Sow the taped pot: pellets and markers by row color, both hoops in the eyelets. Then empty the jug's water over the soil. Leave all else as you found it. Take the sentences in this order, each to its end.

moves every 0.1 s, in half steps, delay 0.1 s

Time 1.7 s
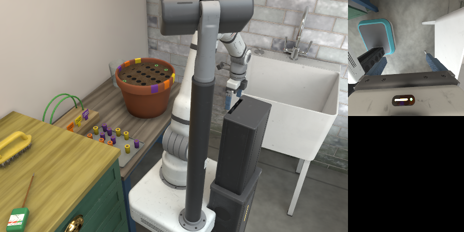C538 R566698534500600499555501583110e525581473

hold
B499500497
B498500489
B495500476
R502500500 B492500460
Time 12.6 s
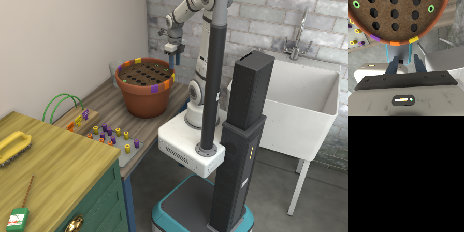C538 R498684591501600500557499582038e535576522

R409488429498496502500
R410488426498496502500
R413488420498496502500
R417490417498496502500
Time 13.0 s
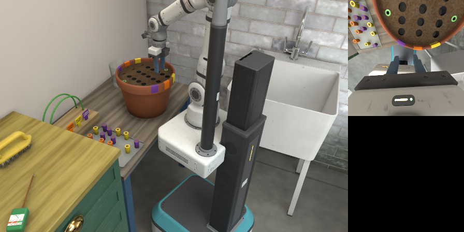C538 R480682576501600501555499584038e538576521

R419490419
R424490424498498500500
R433490433498496500500
R450494451
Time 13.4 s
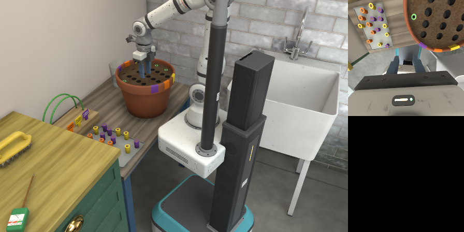C538 R464680561501600501553499585038e538576525

R471496470
R486498486
R493498495
hold
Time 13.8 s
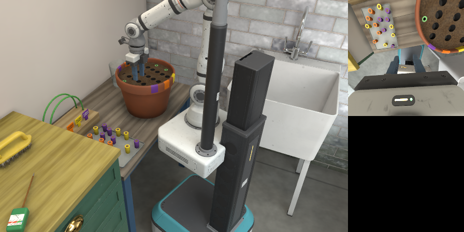C538 R459679555500600500552500585038e536576526

hold
R500500500
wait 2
R500504500
R500516500e500516500
R500532500e502534500
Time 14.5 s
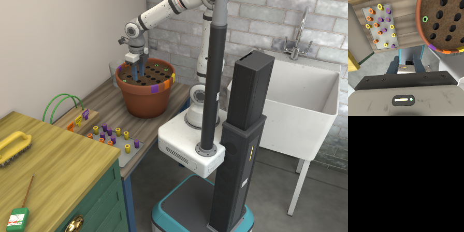C538 R458679555500600500552500585038e535576527

R500548500e500546500
R500556498e496546501
R500554500e496546501
R500550500e500546500
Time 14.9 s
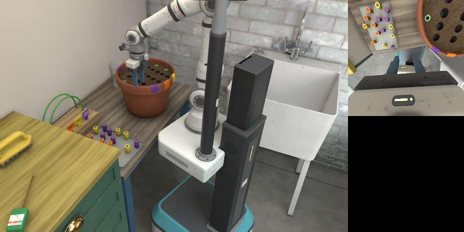C538 R458688555500600500552500585038e535583527

R500544500e502546500
R500542500e502546500
R500534500e506546497
R500520500e508534497
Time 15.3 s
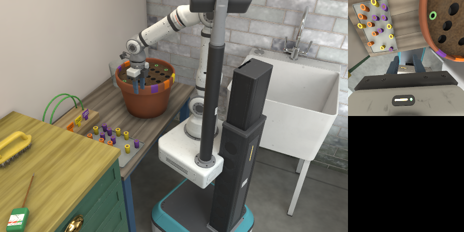C538 R458698555500600500552500585038e535593527

Re506514497
hold
hold
hold
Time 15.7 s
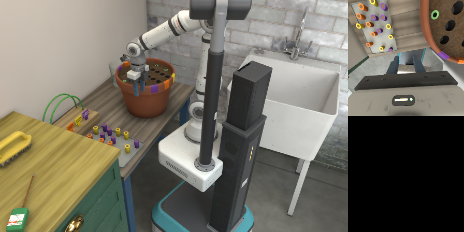C538 R458700555500600500552500585038e536597526

R500500500
R500496500
R500486500
R495482497
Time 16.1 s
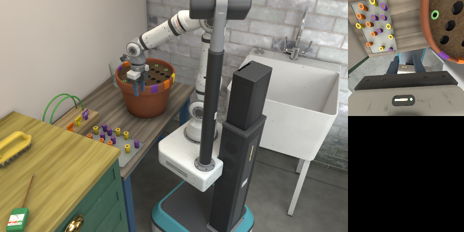C538 R458700555500600500552500585038e535597527

R482498487
R466526477
R457562472
R455588470
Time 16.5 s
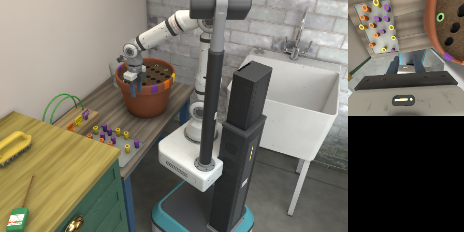C538 R454702552500600500552500585038e533597527

R457602468
R457602470500498502500
R459602470
R462600473
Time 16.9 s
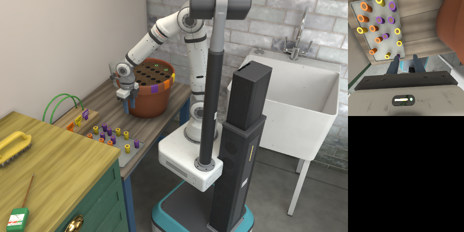C538 R445722546500600500551499586038e515598532

R468596478
R478582485
R489556494
R496532499
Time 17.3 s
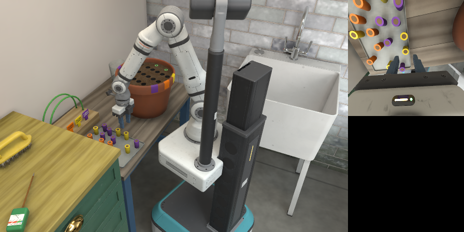C538 R440740542500600500551500586038e495604533

R500514500
R500506500
R500502500
hold
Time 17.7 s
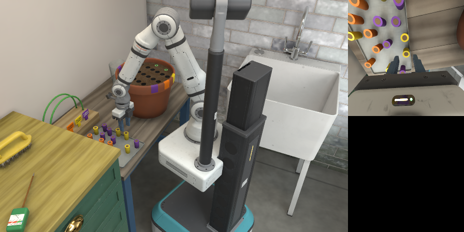C538 R440743542500600500551500586038e491606534

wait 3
R500510500
R502522500
R502536500
R502542498
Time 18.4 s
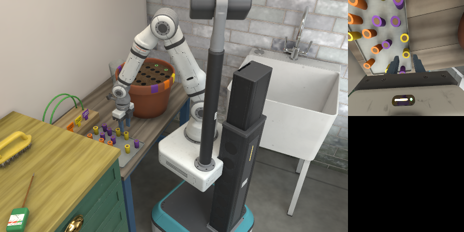C538 R440745542500600500551500586038e489607534

R502538498
R502528500
R500514500
R500506500
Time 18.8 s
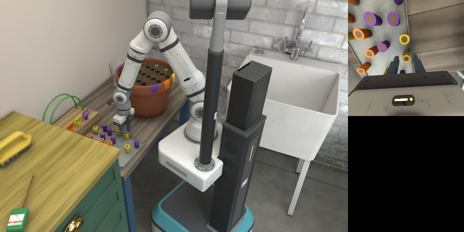C538 R440752541500600500551500586038e482610535

hold
R500498500500500500475
hold
hold
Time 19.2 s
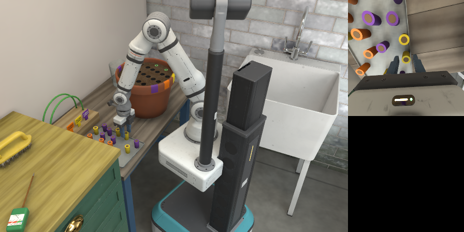C538 R440753541500600500551500586034e482611535

hold
hold
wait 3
R500488500
R500470500
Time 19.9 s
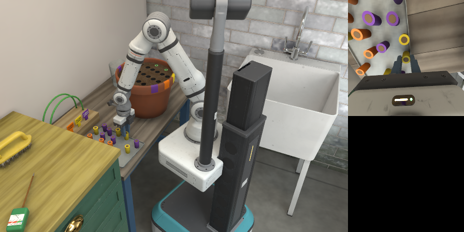C538 R440753541500600500551500586022e482611535

R502440500
R502414500
R502392500
R502384502
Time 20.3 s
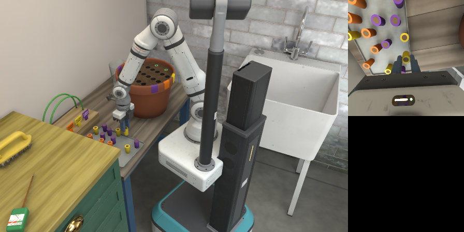C538 R440742541500600500551500586022e492606534

R503380508
R505382518
R507384531
R511392547
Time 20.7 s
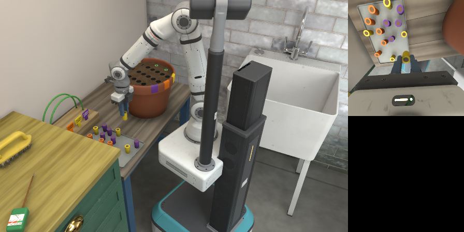C538 R441719543499600500551500586022e511599531

R518402564
R522416580
R524432593500502498500
R523446604
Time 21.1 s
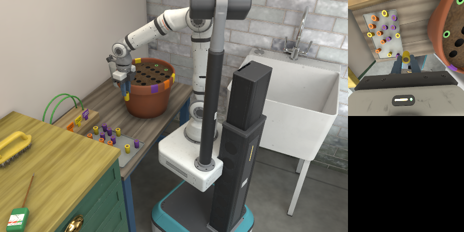C538 R444698555499600500551500586022e524597530

R527462611
R527472615
R528484617502502500500
R528492619
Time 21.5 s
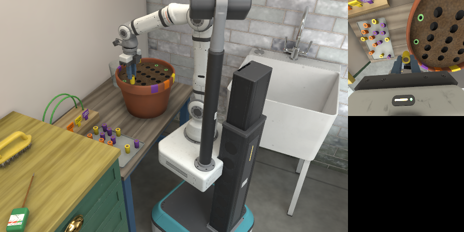C538 R449689576500600499552501585022e524597532

R530496621
R528496621
R528498621
R528500619
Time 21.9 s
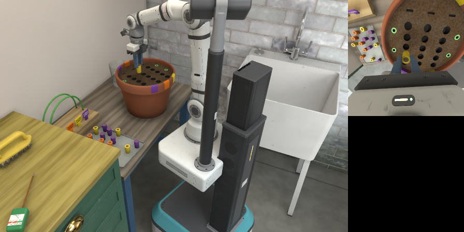C538 R455687600500600499553501585022e519598540

R528504621502502500500
R528510619
R526522607
R521534588
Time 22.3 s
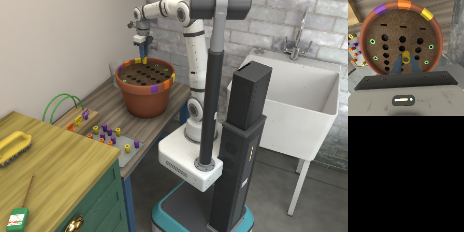C538 R460687624500600499554501584022e514602552

R512538555
R504534524
R501520504
R500510500
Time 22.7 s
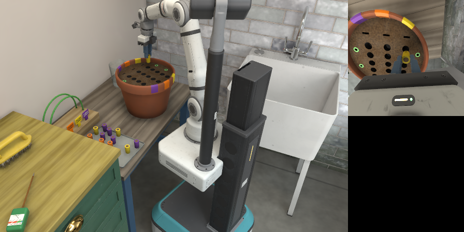C538 R463694636500600499553501584022e511605561

hold
hold
hold
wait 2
R498506498
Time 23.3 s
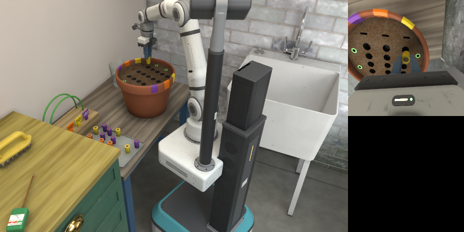C538 R463695636500600500554500584022e511605562

R498514498
R496526501
R496536501
R496540501
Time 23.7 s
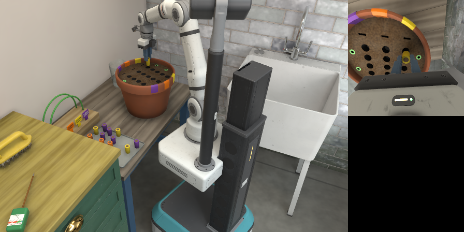C538 R463699636500600500553500584022e510606563

R500540500
R500536500
R502540500
R500542500
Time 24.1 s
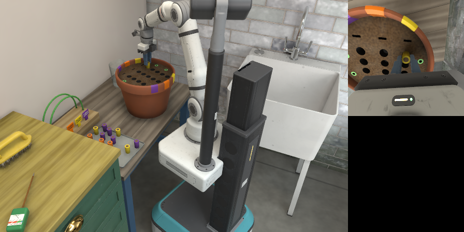C538 R462705636499600500554500584022e508607565

R500534500
R502528500
R502524500
R502524500
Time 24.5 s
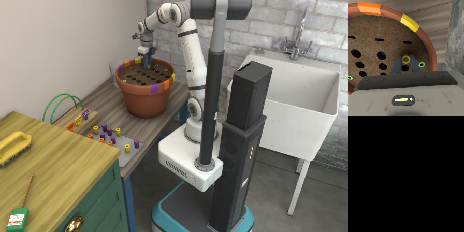C538 R462709636499600500553500585022e507608566

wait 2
R502512500
R502502500500500498510
R502500500
hold
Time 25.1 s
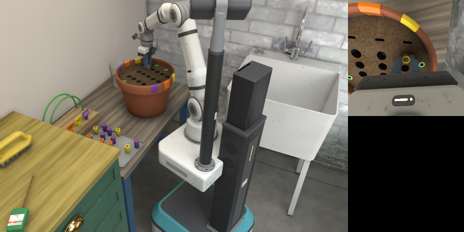C538 R462709636499600500553500585024e508608566

hold
hold
hold
R500486500
R497472496
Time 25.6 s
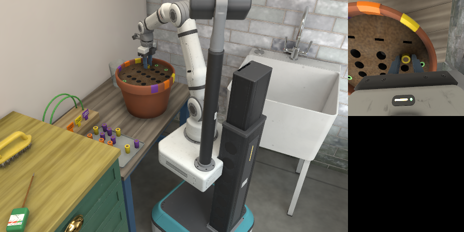C538 R462709636500600500553500585032e508608566

R493452479
R483442454
R473446425500502500500
R463464402
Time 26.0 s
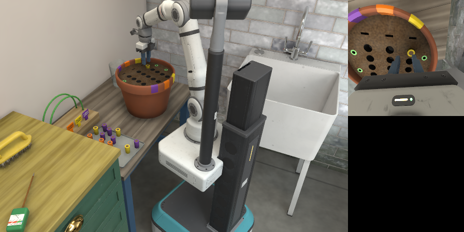C538 R460699630500600501553500584032e510605561

R458482391
R457490389
R457496389
R457502389498500500506
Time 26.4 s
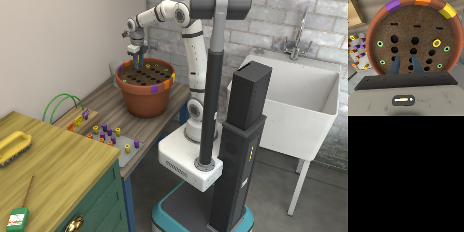C538 R452695609500600501554499584032e512601548

R457506389
R457508389
R457514389
R458520391498502500500
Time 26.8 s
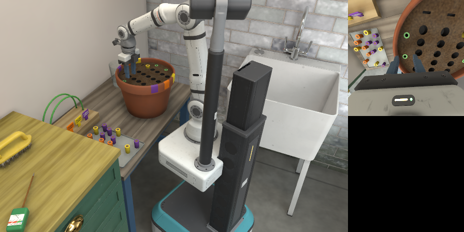C538 R443697586501600501554499584038e514599540

R458532393
R458542397
R462558405
R465572414
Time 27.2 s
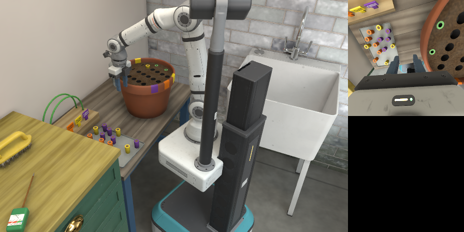C538 R435703565501600501555499584038e512599536

R471588427
R475600441
R482610458
R488614472
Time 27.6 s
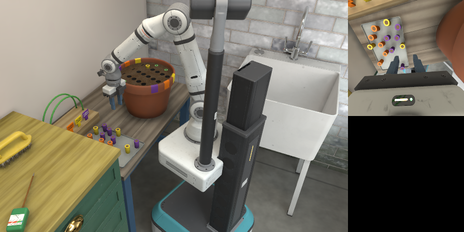C538 R430721551501600500555499584038e501602535

R494608485
R497596492
R498568498
R500542500
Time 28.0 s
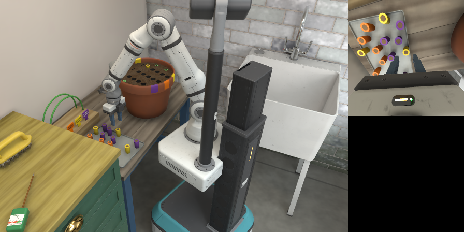C538 R429742548501600500555500584038e486609537

R502518500
R500508500
hold
hold
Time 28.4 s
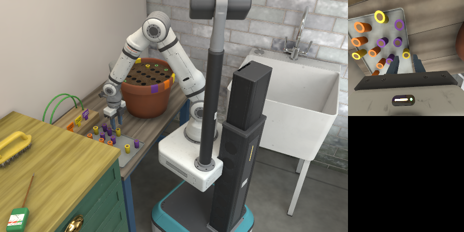C538 R429746548500600500555500584038e482611538

hold
R502506500
R502514500
R502526502
R500530502
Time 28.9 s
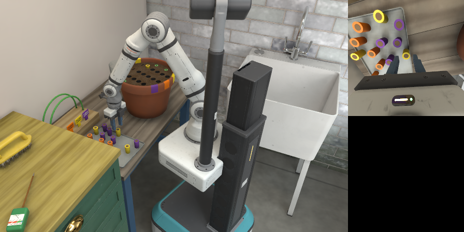C538 R429748548500600500555500584038e481612538

R500528500
R500518498
R500510500
hold
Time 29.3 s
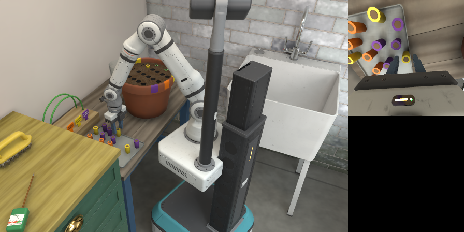C538 R429753548501600500555500584038e477614539

R500500500
R500498500500502502475
hold
R500500500500500500500
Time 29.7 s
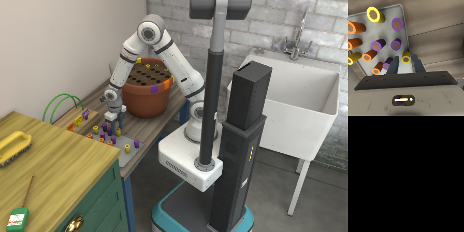C538 R429753548500600500556500583038e476614539

hold
hold
hold
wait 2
R500488500
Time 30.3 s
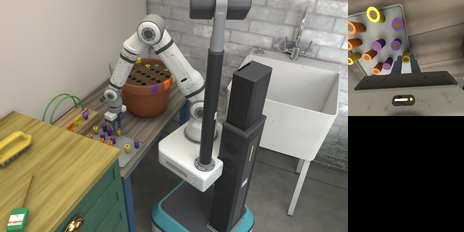C538 R429753548500600500555500583022e476614539

R500472500
R500444500
R502420500
R502398500
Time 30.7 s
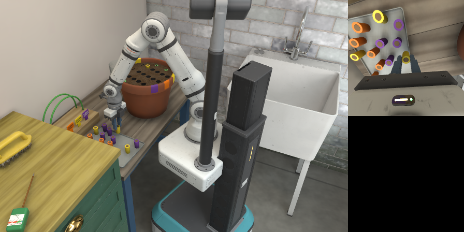C538 R429746548500600500555500583022e481612538

R502388500
R505386505
R508386511
R514388524
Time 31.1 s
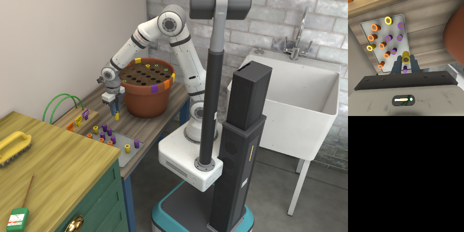C538 R429723549500600500555500583022e496604535

R517392536
R526404553
R534414566
R540430579
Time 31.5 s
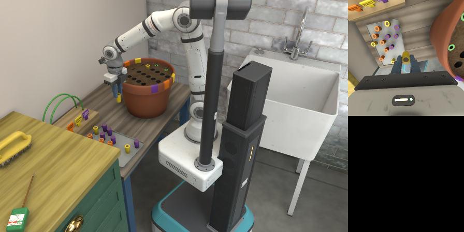C538 R433702557500600500555500583022e511599534

R545444588
R547460596
R549470600
R550482604
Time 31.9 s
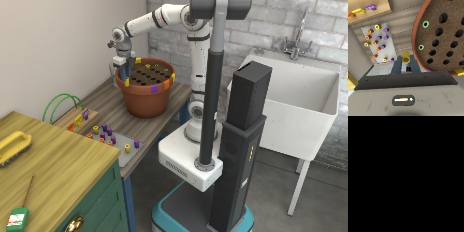C538 R442692575500600499555501583022e519598534

R552492604
R552498605
R552498605
R552500605
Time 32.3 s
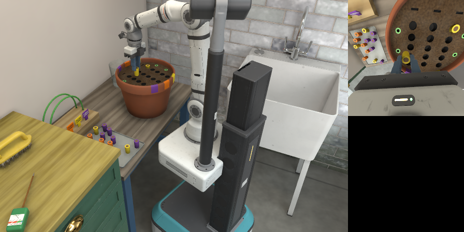C538 R453689596500600499555501583022e519598538

R552504605
R550508606
R550514604
R544526593
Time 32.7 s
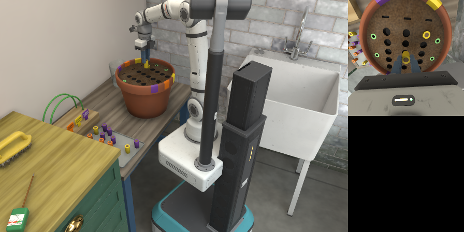C538 R463690617500600499555501583022e517600546

R536538576
R521538543
R509530517
R500518502502500500500
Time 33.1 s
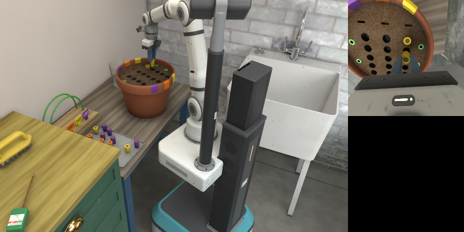C538 R469697630500600499555501583022e515602556

R500510500
hold
hold
hold
R500506500
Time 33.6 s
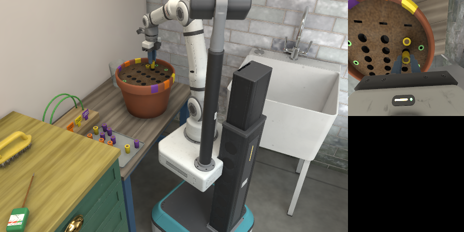C538 R469698630500600500555500583022e514603556

R500514500
R500526500
R500534500
R500538500
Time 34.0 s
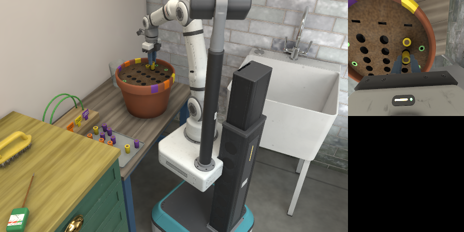C538 R469701630500600500555500583022e514603557

R500538500
R500540498
R500536500
R500528498
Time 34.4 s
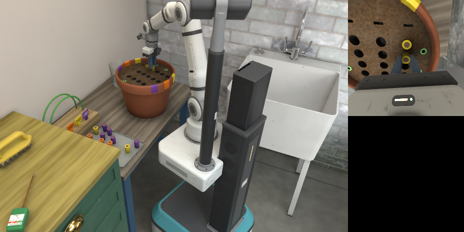C538 R469707630500600501555500583022e513604560

R500524498
R500522498
hold
hold
